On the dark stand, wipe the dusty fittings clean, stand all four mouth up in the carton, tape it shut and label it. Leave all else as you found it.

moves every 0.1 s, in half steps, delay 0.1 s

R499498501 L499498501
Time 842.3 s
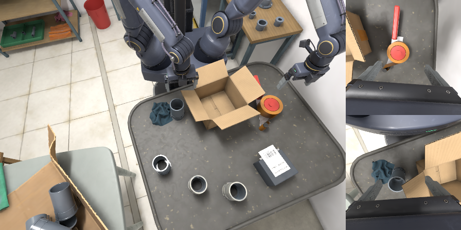C566 R501674359500600500599500514110e455565397 L619668355500600500599500514110e590573418

R499494501 L499492501
R499480501e500482500 L499478501e500482500
R499464501e500464500 L499462501e500464500
R499454501e501454499 L499454501e500454500
R497460503e503456497 L497460503e501458499
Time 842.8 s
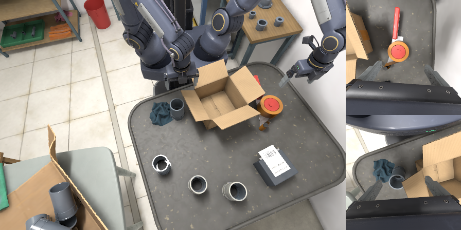C566 R501669359500600500599500514110e454562397 L619663355500600500599500514110e590569418

R497472503e503468497 L497472503e501470499
L499488501
R499500501
hold
hold
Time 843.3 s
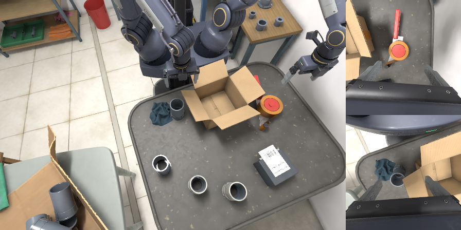C566 R501665359500600500599500514110e455556397 L619659355500600500599500514110e591563417

hold
L456490499492506500460
L415484495483512499500
L391478495480516499500
L393480494482514500500
L394480493480514502500
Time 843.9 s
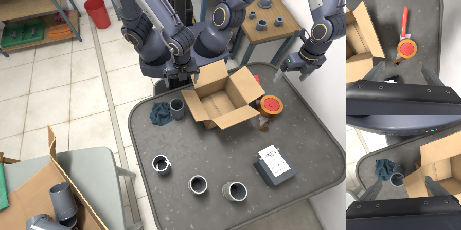C566 R501665359500600500599500514110e455556397 L605656354500600491600500507087e586560425

L394480493479516500500
L396480494480516499500
L393480494482516500500
L393480494480514502500
L401480495480514502500
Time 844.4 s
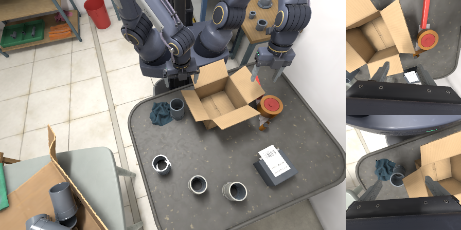C566 R501665359500600500599500514110e455556397 L578652352498597474600500493070e581559436

L436486498
L475494499496504501500
hold
hold
R489476499500488500460
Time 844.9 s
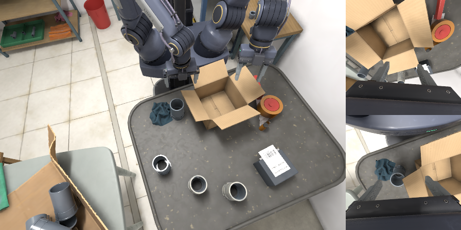C566 R501665359500600500599500514110e455556397 L565649351496594466599500487070e580559439

R478460496500474500500
R462480491499456499500
R451516487500440500500
R447538486500432500500
R450542486500432500500
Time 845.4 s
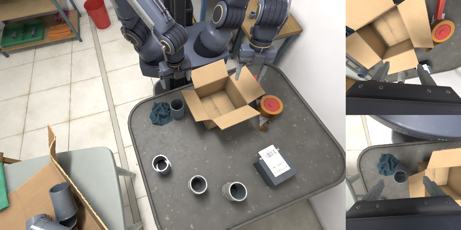C566 R494662357500600500591500542092e447556397 L565649351495594466599500487070e580559439

R445550487500430500500
R441560485499430501500
R441566485497430500500
R444568486499432499500
R448576487500436500500
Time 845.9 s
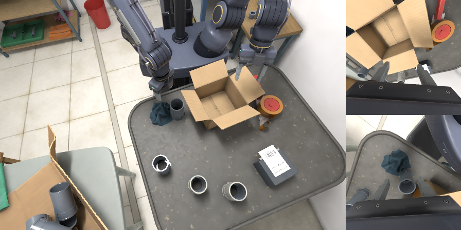C566 R481676353500600500551500586070e446558390 L565649351495594466599500487070e580559439

R455582489499446501500
R473580494499466501500
R489570499
R499540501
hold
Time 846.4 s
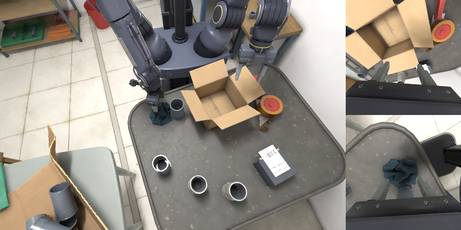C566 R472696350500600500515500599070e451565372 L565649351496594466599500487070e580559439

hold
hold
R500500500
hold
R499516499
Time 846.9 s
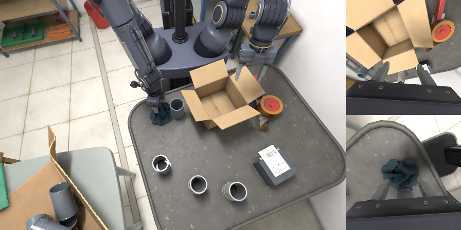C566 R472698350500600500515500599070e453566371 L565649351495594466599500487070e580559439

R499546493
R498568491
R497578494
R497562497
R500542500
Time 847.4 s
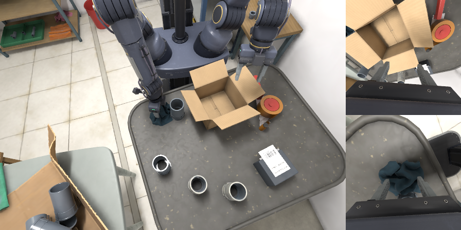C566 R472710349500600500515500599070e461575359 L565649350496594466599500487070e580559439

R501522501499500499490
R499510501500500500490
R499502501500500500490
R499500501500500500490
R500500503500500500490
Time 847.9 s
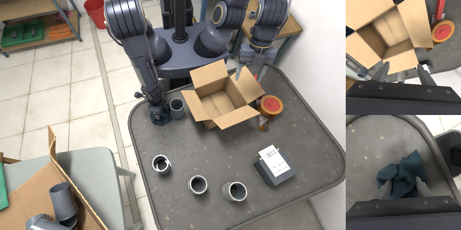C566 R472717348500600500515500599060e466580354 L565649351496594466599500487070e580559439

R499500501500500500490
R500498500500500500490
R500498500500500500490
R499498501500500500490
R500500503499500499490
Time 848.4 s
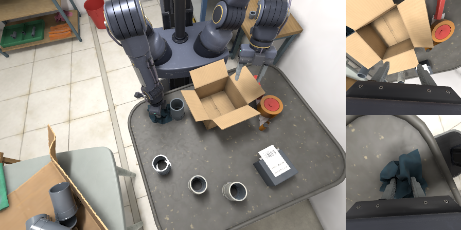C566 R472717348500600500515500599038e466580354 L565649351495594466599500487070e580559439

R500500503499500499490
R499498501500500500490
R499498501500500500490
R500498500500500500491
R499496501500500500495
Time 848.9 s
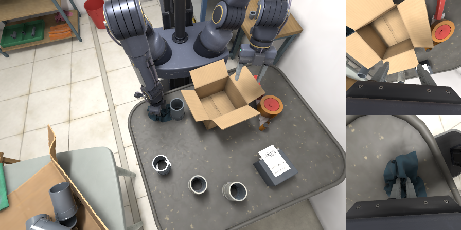C566 R472716348500600500515500599010e465580354 L565649351495594466599500487070e580559439

R499462501
R500418503
R500390503 L498498504
R500386503e425430602
R499386501
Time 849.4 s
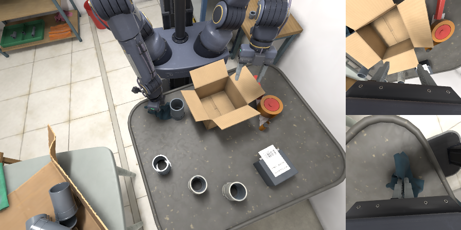C566 R472703348501600500515500599004e455569365 L565649351495594466599500487070e580559439

R501384501
R499384501
R500384500
R499382501
R500386503
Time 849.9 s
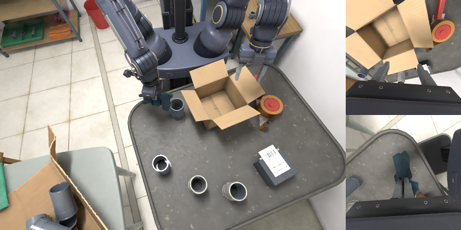C566 R471673348501600499515500599004e438558392 L565649351495594466599500487070e580559439

R500384503
R501384501
R500382500
R501386501
R500422503
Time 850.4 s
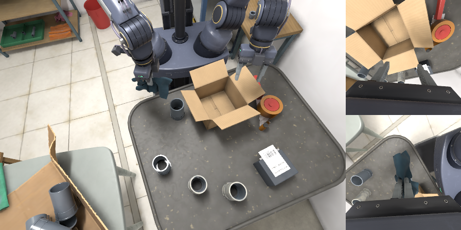C566 R471644348501600499515500599004e427558408 L565649351495594466599500487070e580559439

R501464501
R500492500
hold
hold
B500499500
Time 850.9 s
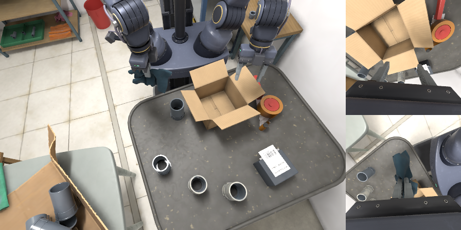C566 R471633349500600500515500599004e425559410 L565649351496594466599500487070e580559439

B503493501
B507482503
B511471505
R493502498 B515460507
B519452509
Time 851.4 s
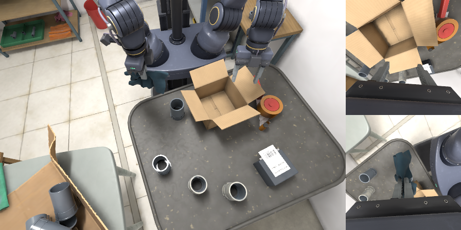C566 R466633345500600500514500599004e419559406 L560649348496594466599500487070e574559437

B522444510
B524440511
B525436511
B525436511
B524437511
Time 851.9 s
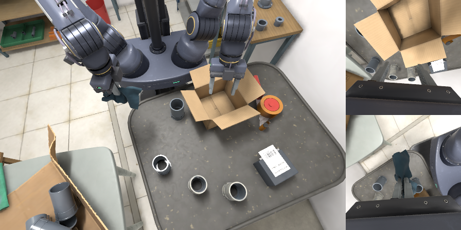C566 R443634329500600500511500599004e394559388 L536649335497594466600500491070e548559424

B523441511
B521447510
B518454508
B514463506
B510474504
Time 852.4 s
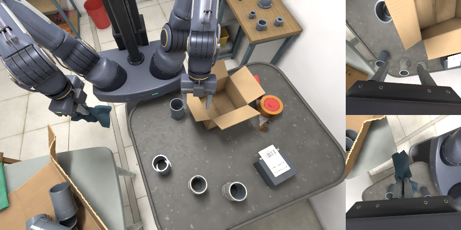C566 R419634311501600500507500600004e369559369 L512649321498594466600500495070e521559411

B505487502
hold
hold
hold
hold
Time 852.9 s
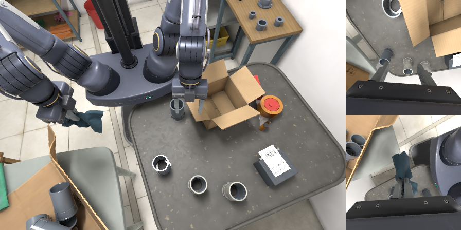C566 R414633307500600500506500600004e363559365 L507649318498594466600500495070e515559407

hold
hold
hold
hold
hold
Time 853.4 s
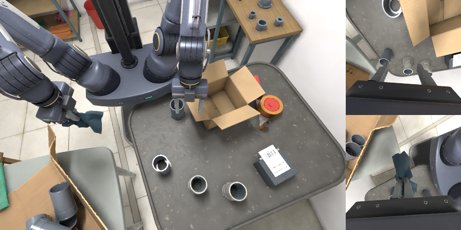C566 R414634307500600500507500600004e363559365 L507649317498594466600500495070e515559407

L502482482503498500460
L508472458507494502460
L512496433513492502460
L514532417515490502460
L516552410515488502465
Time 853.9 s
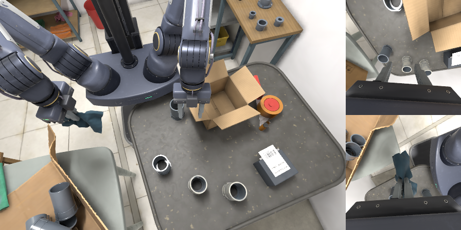C566 R414634307500600500507500600004e363559365 L509647310499595470600501499049e518559398

L518554409515488502500
L516554410515488502500
L516554410514488501500
L515554409514488501500
L516554410514488501500
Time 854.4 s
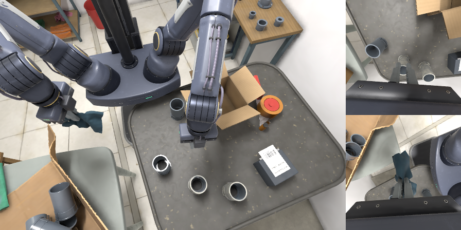C566 R414634307500600500507500600004e363559365 L513661286499599485600502509014e526568364

L516552410514488501500
L518556412514488498500
L514566429511490498500
L509574447507492499500
L504552472503496500500
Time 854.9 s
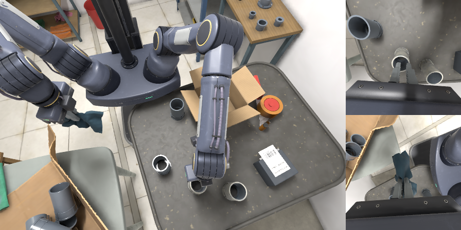C566 R414634307500600500507500600004e363559365 L517676264500600498598500520014e524586337

hold
hold
hold
hold
hold
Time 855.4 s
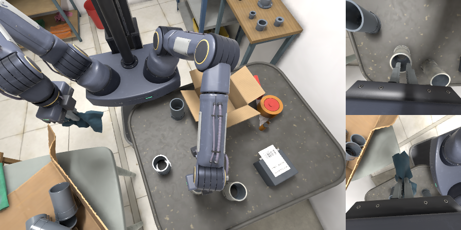C566 R414634307500600500507500600004e363559365 L518682260500600500598500521014e523592332

hold
L500496503
hold
hold
hold
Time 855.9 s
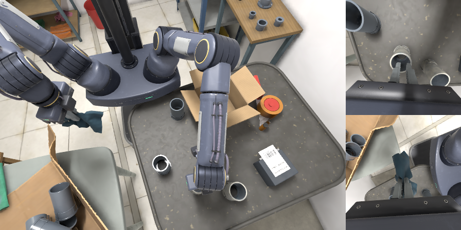C566 R414634307500600500507500600004e363559365 L518682260500600500598500521014e524592332

hold
L493520495
L488542489
L489556491
L496552498
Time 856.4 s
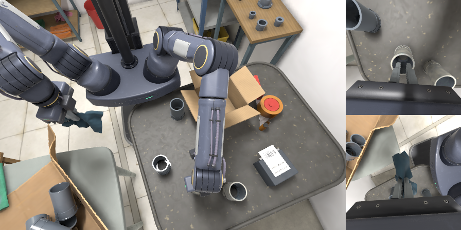C566 R414634307500600500507500600004e363559365 L516688258500600500598500521014e523594330

L500540503
L500526503500500500538
L500514503
L501506501
hold
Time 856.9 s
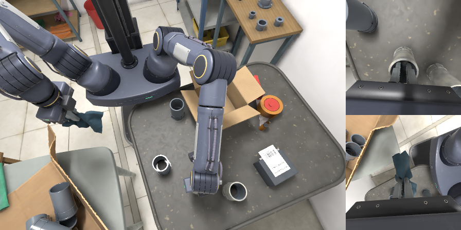C566 R414634307500600500507500600004e363559365 L516696258500600500598500521015e523599327

hold
L499498501
hold
hold
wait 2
R503498503499504499500 L499490501
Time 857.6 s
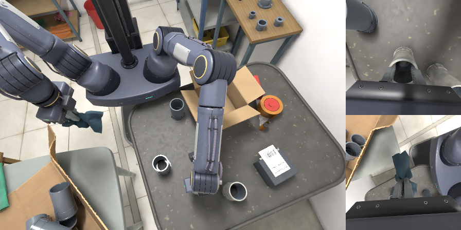C566 R414634307500600500507500600004e363559365 L516696258500600500598500521039e523599326

R518492500499530493500 L499452501
R537484496499558487500 L500410500e500464524
R548480497499574484500 L500386500e500456530
R551480497501578483500 L501384504500498500500e496458528
R550482496505576482500 L495392512500496500500e493458531
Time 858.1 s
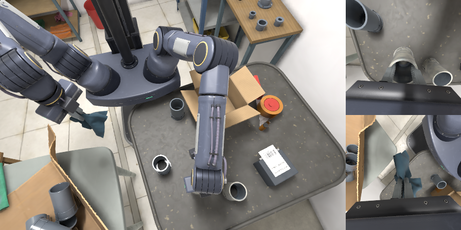C566 R422631306509600498546498589004e364559364 L516679258500600500598500521039e523593331

R548482494507574481500 L490402519500488503500
R550480496508576479500 L486426523500466508500
R550478496510576481500 L486454523499444517500
R548480494512576481500 L484472525502430520500
R550480496514574480500 L484474525503428521500
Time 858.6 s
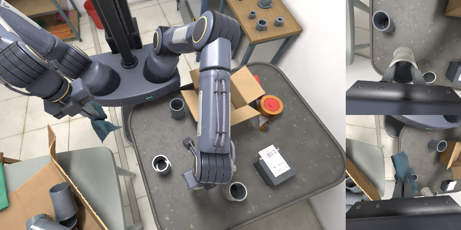C566 R435626304522597494590482541004e365559362 L513660263492600498587508548039e522583339

R548480497515572478500 L482476527505428520500
R547480495517572477500 L481476530507430520500
R548478494521574476500 L480478534512430522500
R548478494523572474500 L480478534513430523500
R550480496524570476500 L481478533516432524500
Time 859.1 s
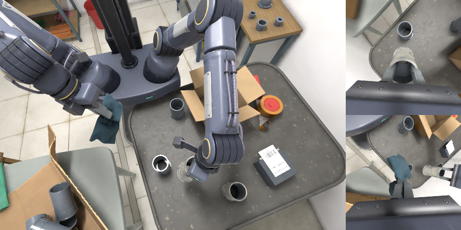C566 R447621303536593490589463475004e368558360 L508655270475597495539515591039e523576348

R548480497527570476500 L478476533517432525500
R548478497528568475500 L478476533520432525500
R547478495530568473500 L478476533521434524500
R548478494533568473500 L480476534526434525500
R546478494533564473500 L480478534527436527500
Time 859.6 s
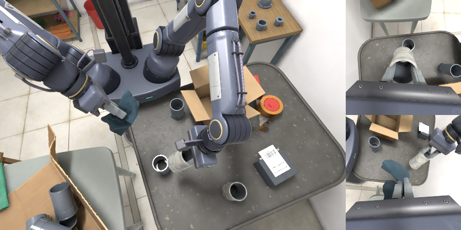C566 R460616301548586487548461421004e371558358 L503649278459591491478500598039e523570357

R547478495534564472500 L481478533530438527500
R544480498534560475500 L480476531531440526500
R528488499524538481500 L480474534534440526500
R511494501509514492500 L480476534535440527500
L480476534537442529500
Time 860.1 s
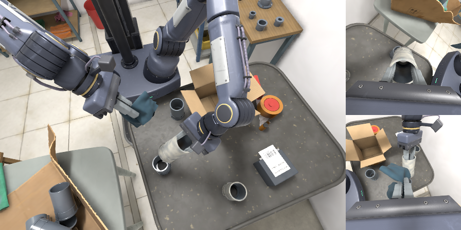C566 R470612300558580484501479402004e374557357 L499644286444582488434465567039e523566365

R504502502 L480476531539444529500
R529526496 L480476534542444529500
R554552492 L483476532538450528500
R570566488 L489484521524468518500
R567562488
